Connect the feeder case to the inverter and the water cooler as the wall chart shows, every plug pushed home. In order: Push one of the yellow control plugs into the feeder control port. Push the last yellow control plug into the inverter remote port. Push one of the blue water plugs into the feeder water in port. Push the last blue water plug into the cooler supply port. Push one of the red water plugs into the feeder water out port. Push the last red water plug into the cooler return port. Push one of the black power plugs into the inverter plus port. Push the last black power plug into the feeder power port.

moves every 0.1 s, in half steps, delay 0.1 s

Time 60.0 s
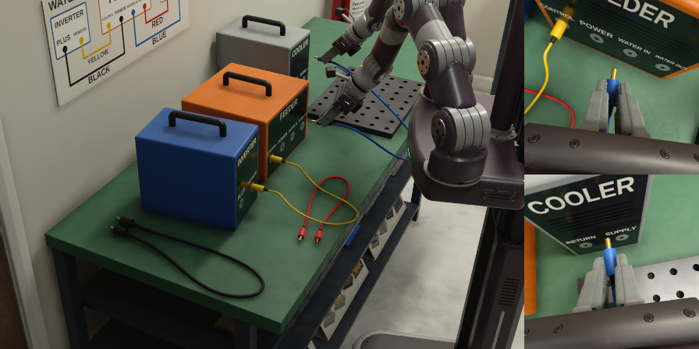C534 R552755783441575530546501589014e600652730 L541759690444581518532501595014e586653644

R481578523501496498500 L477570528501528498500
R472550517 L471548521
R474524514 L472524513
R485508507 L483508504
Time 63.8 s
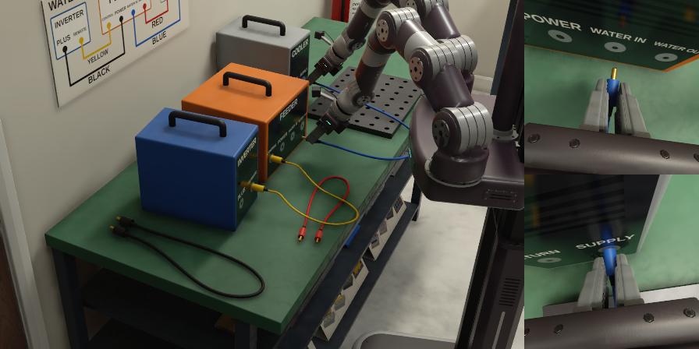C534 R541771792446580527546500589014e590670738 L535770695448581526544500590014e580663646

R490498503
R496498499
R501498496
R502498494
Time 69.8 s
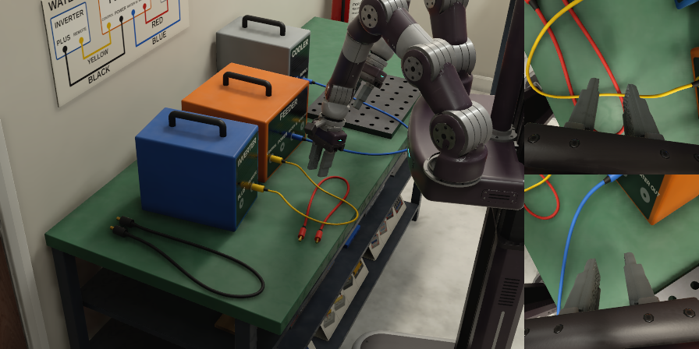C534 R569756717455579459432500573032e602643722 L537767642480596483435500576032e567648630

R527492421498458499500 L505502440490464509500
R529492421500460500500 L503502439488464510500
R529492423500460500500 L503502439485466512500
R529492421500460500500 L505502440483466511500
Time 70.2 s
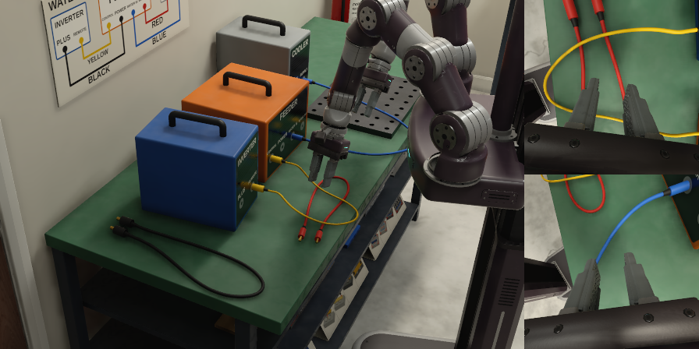C534 R575754700471579447412500548032e599641717 L537768628479592468416500555032e566649629

R529492421498460499500 L505502442481466510500
R528492425498460499500 L506502445479466509500
R525494439500468500500 L506502445480468508500
R519494456500476500500 L505500446480470508500
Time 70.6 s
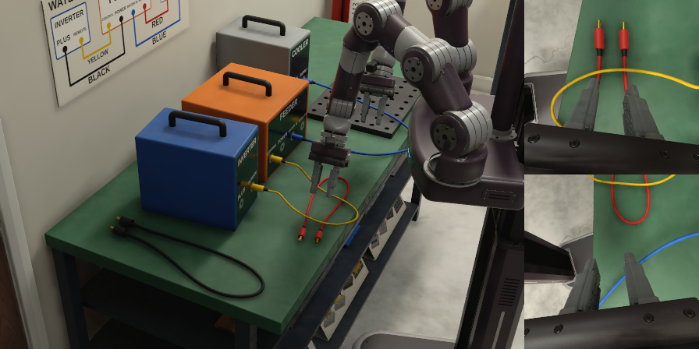C534 R579753687484580442404500527032e596639711 L538768618482586453407500536032e564652629

R512496474 L506500455483474506500
L506500468488480504500
R501498498500498500500 L504498482493490502500
hold
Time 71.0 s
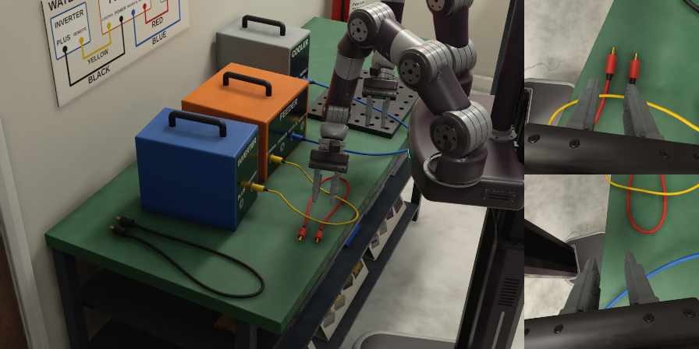C534 R580753684488579441402501521032e595639709 L539768611487581443402500522032e561655629

L501498496
hold
L500502494500500500494
L498520478
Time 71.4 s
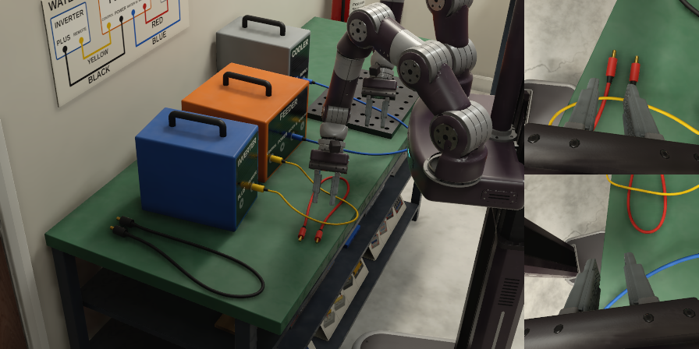C534 R580753684488579440402501521032e594639709 L539769611487581442402500522026e561655629

L492538459500502500500
L490546452
L492546452502502501500
L495542462
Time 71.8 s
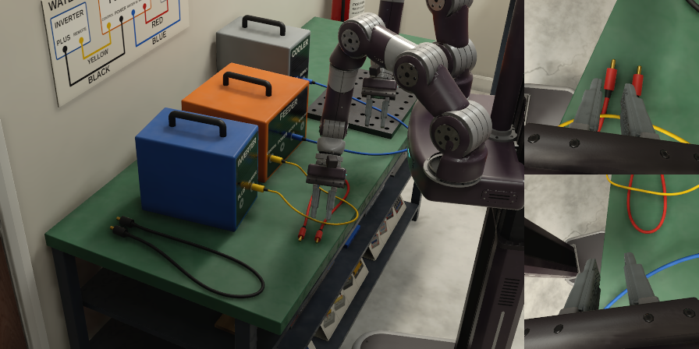C534 R580753684488579440402501521032e594639709 L536779601487581443403500523026e556663626

L497534473
Re499500502 L499524485e506528483
R503498499e499500504 L500516494e508520490
Re498500506 L500510496e501512496
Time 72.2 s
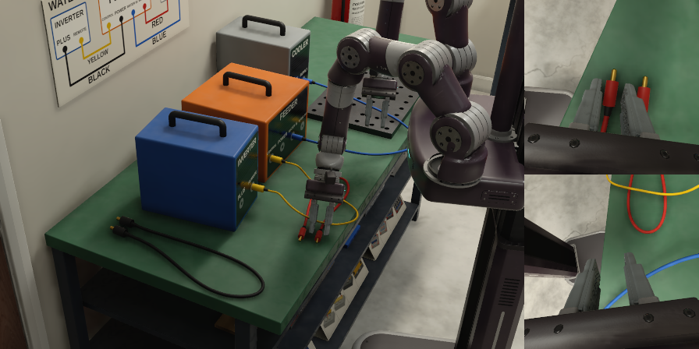C534 R580753684488579441402501521032e594638710 L536784598487581443403500523026e556669622

L501508496e500508500
Le500506500
hold
L501498498
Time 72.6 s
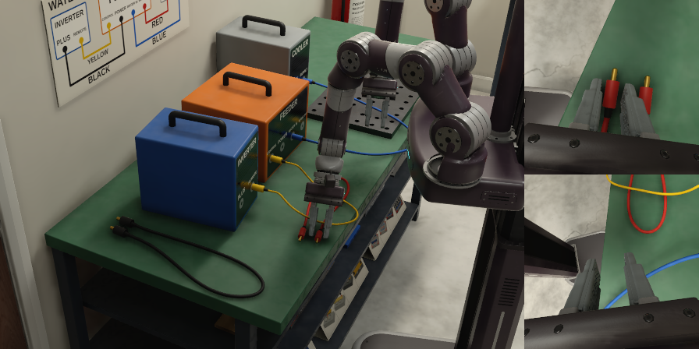C534 R580753684488579440402501521032e594638710 L536785598486581443403500523026e556670622

hold
L501498498497502501500
L502496501491502501500
L504496501486500503500
L503500499489500502500
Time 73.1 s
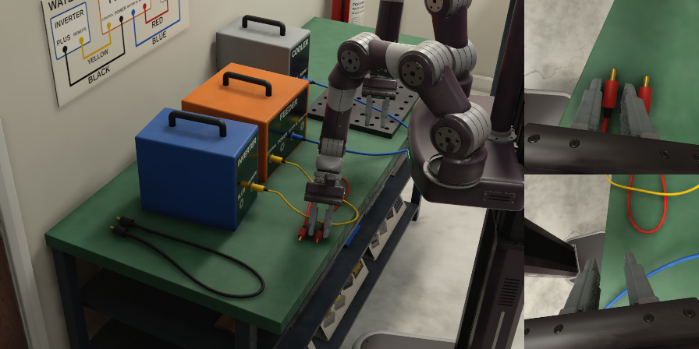C534 R580753684488579440402501521032e594638710 L536784599486579440403500524026e557672624

hold
hold
hold
R488502476499500502494 L503500497500500500474
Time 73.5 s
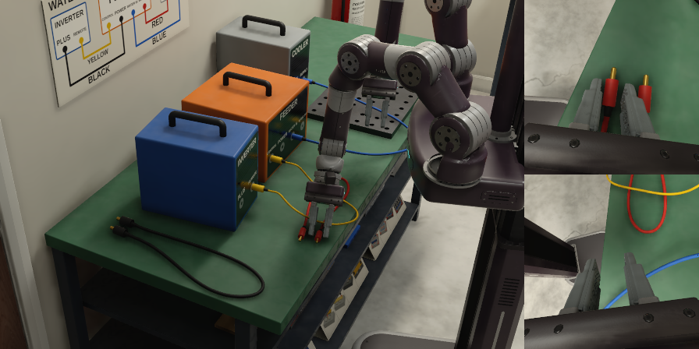C534 R580753685488579440402501521032e594638710 L536785599485576437403500524026e557673625

R470506455 L501496496
R454510434 L499482485
R446512420500502500500 L495464468
R443514413 L492448446502502501500
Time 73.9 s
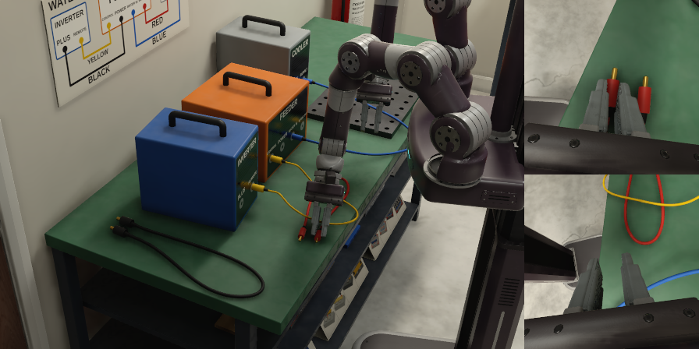C534 R571756673488579440402501521026e585641701 L535781596485576437403500524014e557669623

R442512414 L490442430502506501500
R442512414 L484456411502514501500
R442512414 L481476397503520499500
R438512413499502504500 L479486390504524500500
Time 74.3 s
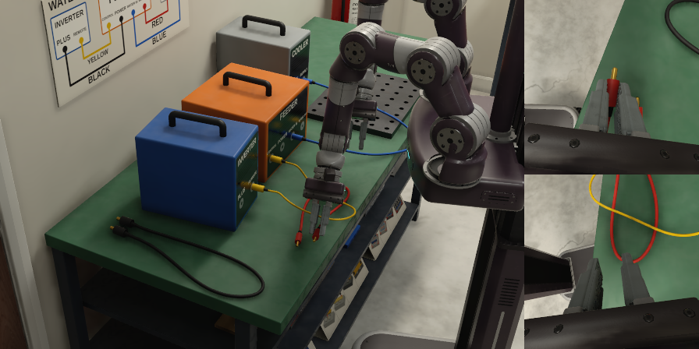C534 R560759657488580441402501521026e576644686 L532773581481578440405500530014e556659607

R440512414 L480490394504526500500
R440512414 L483490413504522500500
R441512416 L490492436502516501500
R441512416 L495494466
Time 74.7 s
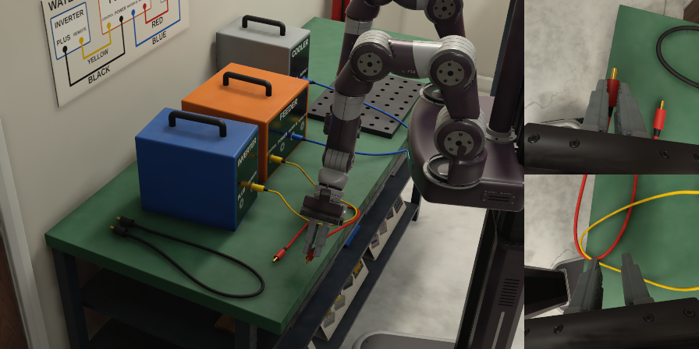C534 R547762640487580441402501522026e569648672 L528771561473580447411499545014e559657589

R441514416499502502500
R439512418
R442512421
R454510434
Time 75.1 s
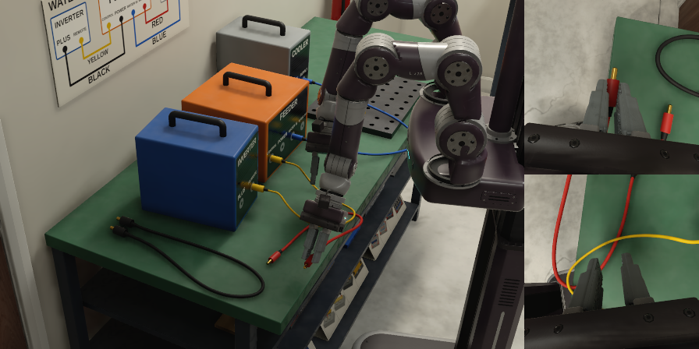C534 R534765623487580441403500522026e564654660 L528771559471580447412499547014e559657588

R469506450
R484502473 L502498501
R495498492
R500496500497502501500
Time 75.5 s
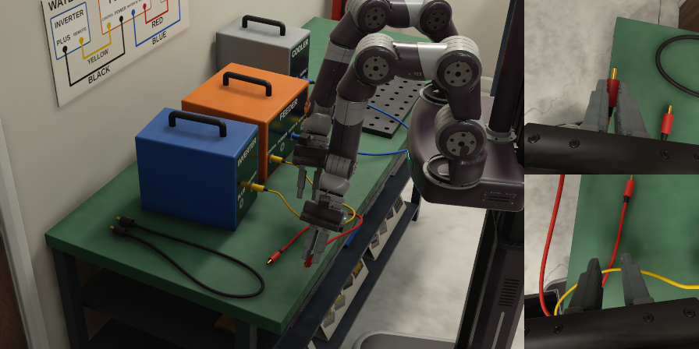C534 R528767614486580441403500522026e563656655 L528771558471580447412499547014e559657588

R501498503
hold
hold
hold
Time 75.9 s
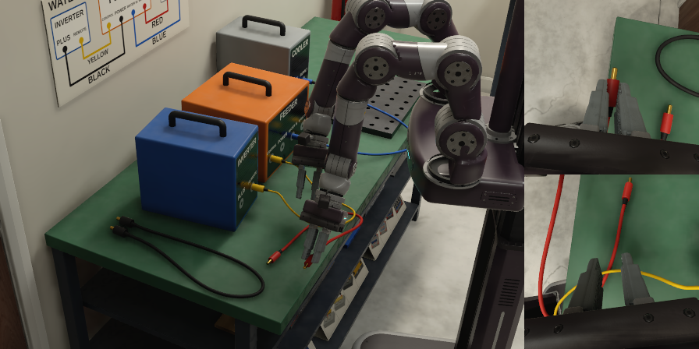C534 R528767614486579440403500523026e563657656 L528771558471580447412499547014e559657588

L503498503
R503498503
hold
hold
hold
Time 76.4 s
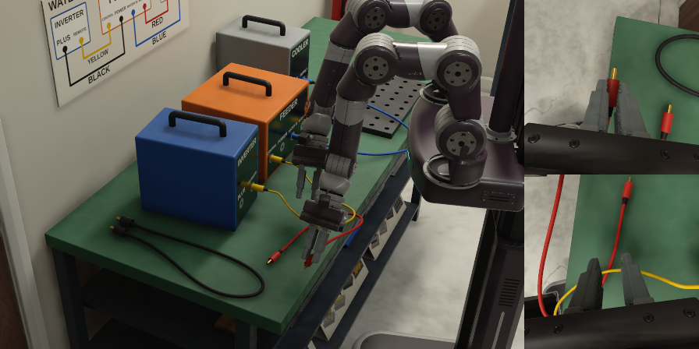C534 R528767614486579440403500523026e563657656 L528771559471580447412499547014e559657588

R481500470502504501504 L506490500
R461502439502508501500 L510482502e515488499
R454502423500508500500 L513476500501502498500e527482497
R452500422500508500500 L515472499e534480495
